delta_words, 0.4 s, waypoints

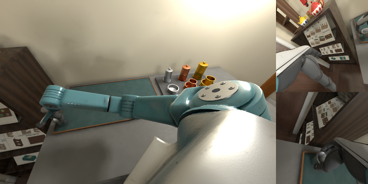R -398 480 284, 0 100 0, -92 0 40, 35, tips 15 20 125, 21 71 126, 4 69 126. L -502 314 -13, 0 100 0, 79 0 -62, 96, tips 15 12 123, 21 -106 124, 4 -106 125. Base. Head -52 45. Camera 1335, 0 71 71, 100 0 0

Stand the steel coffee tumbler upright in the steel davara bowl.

R right 0 close 17t500508499i500494499m500496499 E500500
